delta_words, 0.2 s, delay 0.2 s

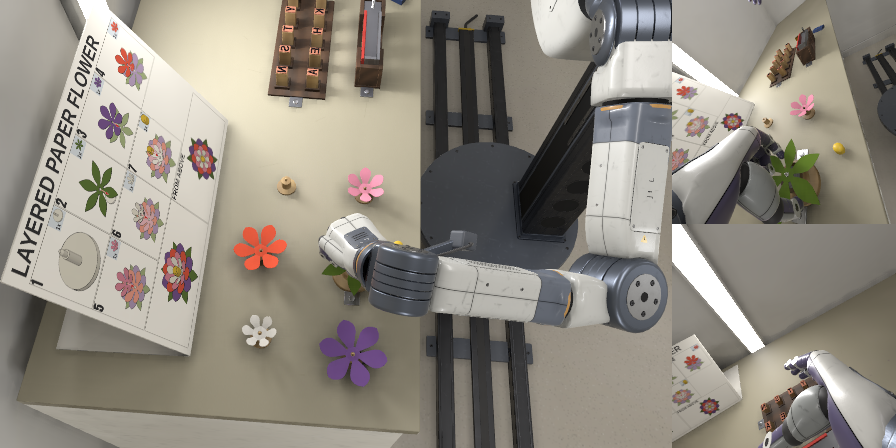R 44 596 832, -41 61 -68, -73 22 64, 96, tips 15 -12 123, 21 106 124, 4 106 125, -13 107 122, -28 104 102. L 60 808 361, -3 100 3, 44 4 -90, 37, tips 15 -11 124, 15 -83 126, 6 -44 73, -10 -41 65, -22 -39 59. Camera 856, 3 89 46, 100 -4 0

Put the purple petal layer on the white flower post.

L up 4 open 12t500508500i500492500m500500501r500500500l500500501
